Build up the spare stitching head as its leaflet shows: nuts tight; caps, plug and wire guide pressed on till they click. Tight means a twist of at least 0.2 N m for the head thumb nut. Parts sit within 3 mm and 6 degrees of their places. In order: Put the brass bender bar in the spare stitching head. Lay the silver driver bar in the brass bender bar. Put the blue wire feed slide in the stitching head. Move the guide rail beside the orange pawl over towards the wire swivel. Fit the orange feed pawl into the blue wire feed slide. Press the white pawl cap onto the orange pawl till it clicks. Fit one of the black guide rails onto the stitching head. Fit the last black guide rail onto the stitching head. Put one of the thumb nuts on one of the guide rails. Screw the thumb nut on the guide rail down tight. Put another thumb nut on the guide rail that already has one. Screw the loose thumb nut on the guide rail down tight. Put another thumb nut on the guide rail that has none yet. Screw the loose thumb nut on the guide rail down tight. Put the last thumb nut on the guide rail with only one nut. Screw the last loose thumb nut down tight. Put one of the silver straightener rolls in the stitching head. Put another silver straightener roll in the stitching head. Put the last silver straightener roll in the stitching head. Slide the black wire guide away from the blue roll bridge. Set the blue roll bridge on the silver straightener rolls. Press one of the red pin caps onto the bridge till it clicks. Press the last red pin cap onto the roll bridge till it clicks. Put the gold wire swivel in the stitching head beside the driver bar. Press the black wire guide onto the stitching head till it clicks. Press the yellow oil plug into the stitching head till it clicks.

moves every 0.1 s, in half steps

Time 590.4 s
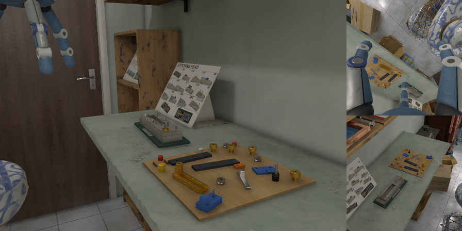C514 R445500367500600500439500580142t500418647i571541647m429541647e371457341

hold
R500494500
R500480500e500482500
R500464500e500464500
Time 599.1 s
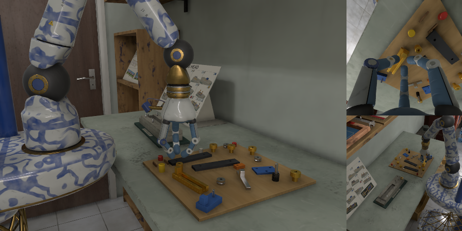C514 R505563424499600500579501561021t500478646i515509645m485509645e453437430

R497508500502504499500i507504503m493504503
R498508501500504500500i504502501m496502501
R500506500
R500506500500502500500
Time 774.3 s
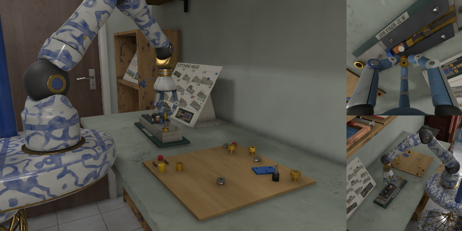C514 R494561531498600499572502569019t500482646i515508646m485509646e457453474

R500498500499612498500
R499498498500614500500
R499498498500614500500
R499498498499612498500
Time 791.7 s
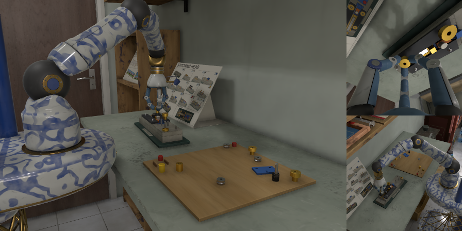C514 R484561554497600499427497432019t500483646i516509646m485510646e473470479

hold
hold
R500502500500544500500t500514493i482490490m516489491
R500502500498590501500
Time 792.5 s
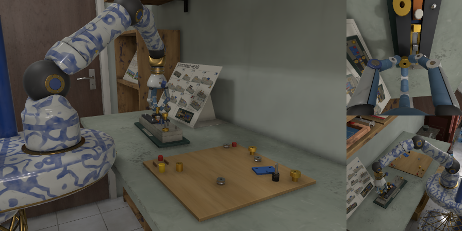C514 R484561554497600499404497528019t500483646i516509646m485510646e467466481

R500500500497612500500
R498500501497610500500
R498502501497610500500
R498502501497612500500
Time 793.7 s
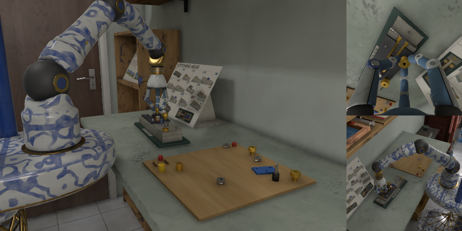C514 R484561554497600499593503538019t500483646i516509646m485509646e452463489

R500502500497612500500
R500502500497610500500
R500502500497610500500
R500502500497612500500
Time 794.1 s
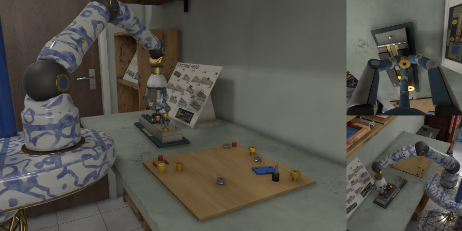C514 R484561554497600499591503458019t500483646i516509646m485509646e447463492

R500502500497612500500
R500502500497610500500
R499502498497610500500
R499502498497604500500
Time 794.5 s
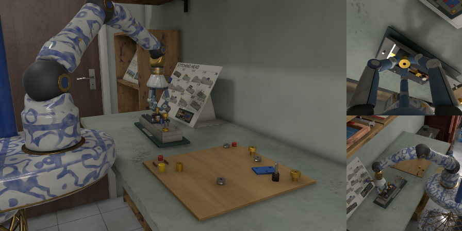C514 R484561554497600500532501405019t500483646i516509646m485509646e442464494

R499502498497566500500
hold
R499502498500504500500
hold
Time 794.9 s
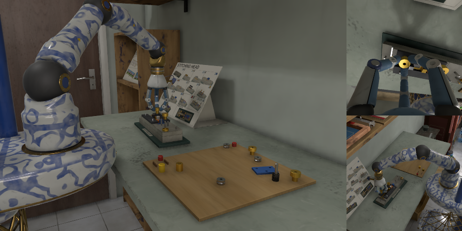C514 R484561554497600500512500401019t500483646i516509646m485509646e440465495

hold
R500500500498496501500t500511495i486493493m512492493
R500500500498492501500t500504498i495498498m504497498
R500500500500488500500t500499500i501500500m499500500
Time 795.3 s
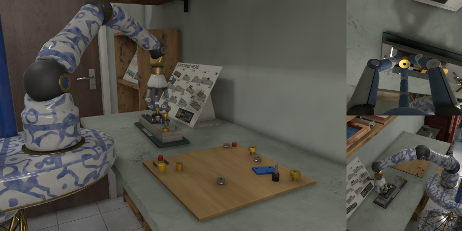C514 R484561554497600499515500401021t500482646i516510646m484509646e440465495

R499500498500478500500t500498500i501500500m499500500
R499500498502444499500t500498500i502500500m499501500
R500500500503408500500t500498500i502501500m499502500
R502500499503392500500t500495500i504502500m496503500
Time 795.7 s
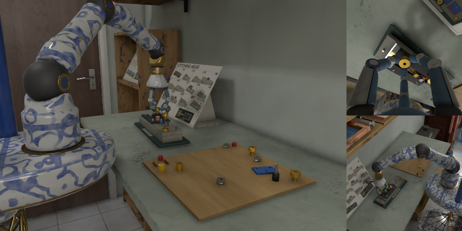C514 R484561554497600499560501420026t500479647i519511646m482510646e442464494

R500500500503390500500i504502500
R500498500503388500500i502501500
R500498500504388502500i501501500
R502498499503390500500
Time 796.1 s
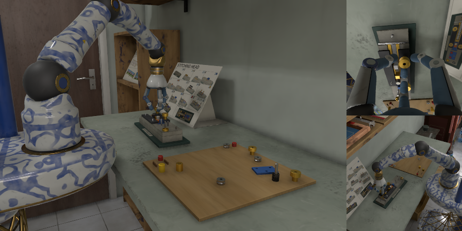C514 R484561554497600499599503489033t500475647i521512646m479512646e448463491

R502500499503390500500
R500500500501388502500
R500500500501388502500
R500498500503390500500
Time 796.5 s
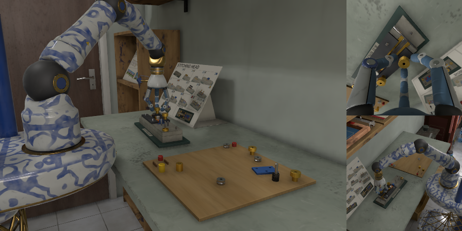C514 R484562554497600499576503565033t500475647i522513646m479512646e453463489

R500498500503390500500
R500498500503390500500
R500500500501390502500
R500500500501390502500
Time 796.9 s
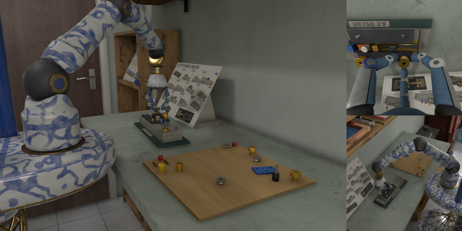C514 R484561554497600499504501600033t500475647i522513646m479512646e458463486

R500500500503388500500
R500500500503388500500
R500500500503390500500
R500500500501390502500
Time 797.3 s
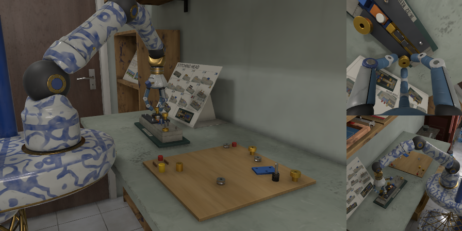C514 R484561554497600499430498571033t500475647i522513646m479512646e463465483

R500500500501390502500
R500500500503390500500
R502500499503390500500
R500498497503388500500
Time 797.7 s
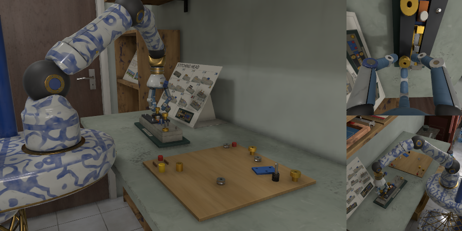C514 R484561554497600499400497498033t500475647i522513646m479512646e468467481

R500500500503388500500
R500500500503390500500
R500498500503390500500t500503500i498499500m502499500
R500500500503388500500t500505500i496498500m504498500
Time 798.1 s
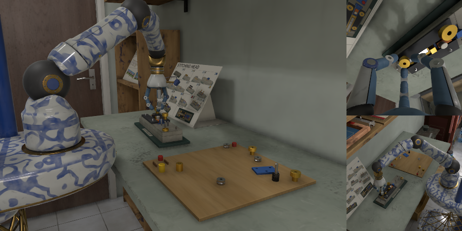C514 R484561554497600499434497425032t500477647i521512646m479512646e473470479

R500500500502396499500t500505500
R500500500500436500500t500505500i496497500m504498500
R500500500500484500500t500505500i496497500m504498500
R500500500500542500500t500505500i496497500m504498500
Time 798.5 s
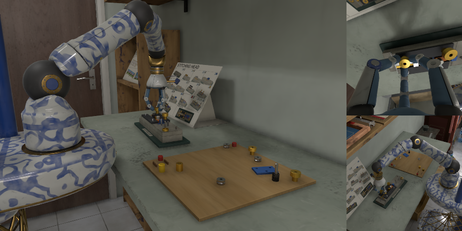C514 R484561554497600499462498407022t500482647i517510647m483510647e476472478

R499500498500588500500t500502499i497498499m503498499
R500500500497610500500t500508496i490495495m510493495
R500500500497614500500t500513493i482492490m516489490
R500498500499612498500t500516492i481491489m518489489
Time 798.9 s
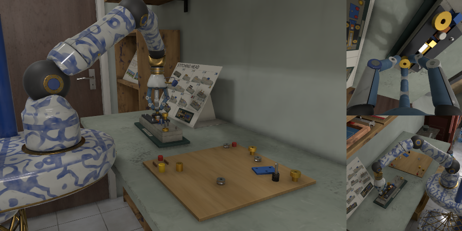C514 R484561554497600499408497462020t500483646i517509646m485510646e471469480

R499498498499612498500t500514493i481491489m517489490
R500498500497614500500
R498498501498614501500m516489490
R498498501497612500500
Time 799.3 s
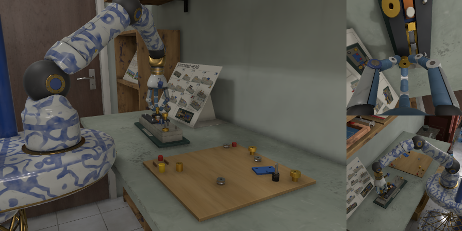C514 R484562554497600499410497543019t500483646i516508646m485509646e466466482

R500498500497612500500
R498498501497612500500
R498498501497614500500
R498498501497614500500
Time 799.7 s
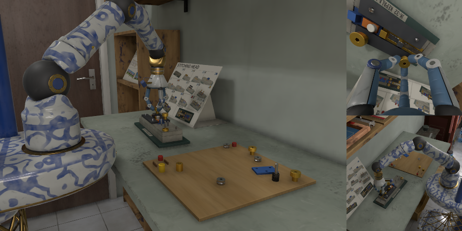C514 R484562554497600499471500596019t500483646i516508646m485509646e461464485

R498498501499612498500
R500498500499612498500i481493490
R500498500497612500500
R500498500497612500500
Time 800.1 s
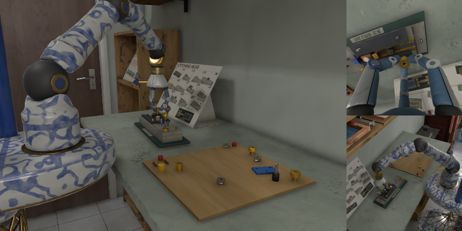C514 R484562554497600499551503586019t500483646i516509646m484509646e456463487

R500498500497612500500
R500498500497614500500
R500498500497614500500
R500498500499612498500
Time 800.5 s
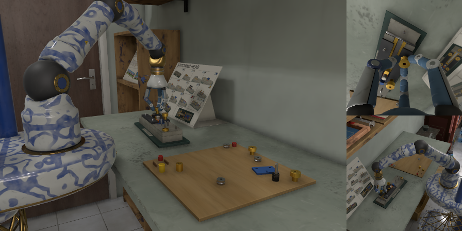C514 R484562554497600499598504520019t500483646i515509646m484509646e451463490

R500498500499612498500
R500498500497612500500
R500500500497612500500
R500498500497614500500
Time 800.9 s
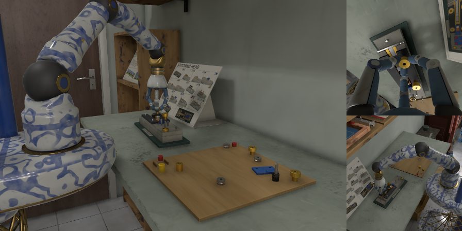C514 R484562554497600500581502441019t500483646i515509646m484509646e446463492

R500498500497614500500
R500500500496612501500
R499498498497604500500
R499498498497566500500
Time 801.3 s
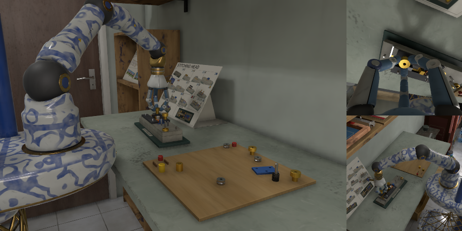C514 R484562554497600500517500401019t500483646i515509646m484509646e441465495

R499498498499526498500
hold
Ri483491490m517489490
Rt500511495i487493493m513492493
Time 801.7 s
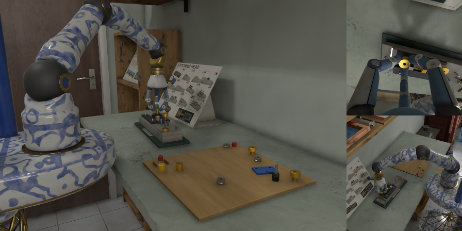C514 R484562554497600499512500401019t500483646i515509646m484509646e440465495

R499498498498496501500t500504498i495498498m504497498
R499496498500492500500t500499500i500501500m499500500
R499498498500488500500t500499500i501501500m499501500
R499498498501480502500t500498500i501501500m499501500
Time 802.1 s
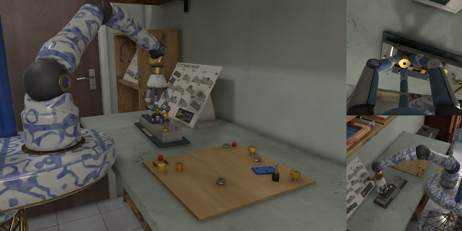C514 R484561554497600499519500402023t500481647i518511646m483509646e440465495

R500498500501446502500t500498500i501501500m498502500
R500498500503410500500t500495500i503502500m496503500
R502498499503392500500t500495500i505502500
R500500500503388500500i504501500
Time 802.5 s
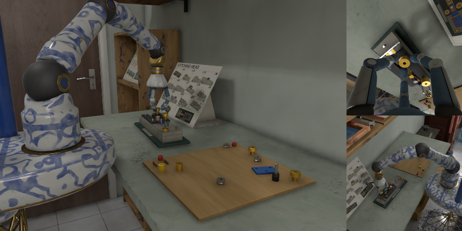C514 R484561554497600499574502433032t500476647i521513646m479512646e444464493

R500500500503388500500i502500500
R500500500503388500500
R502498499503390500500
R502498499504390502500
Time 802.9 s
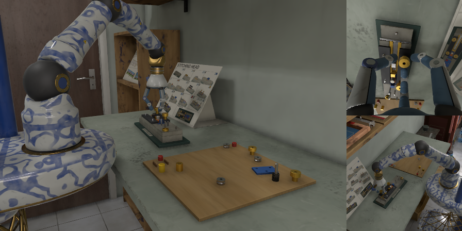C514 R484561554497600499600503509034t500475647i522512647m479512646e449463491

R500500500504390502500
R500500500503390500500
R500500500503388500500
R500498500501388502500
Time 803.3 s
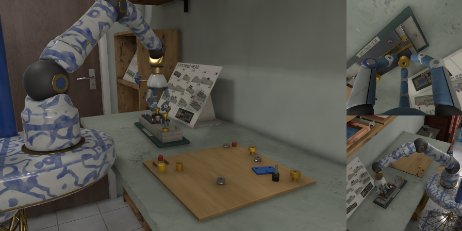C514 R484561554497600500561502579034t500475647i522512647m479512646e454463488

R500498500501390502500
R500500500503390500500
R500500500503390500500
R500500500503390500500
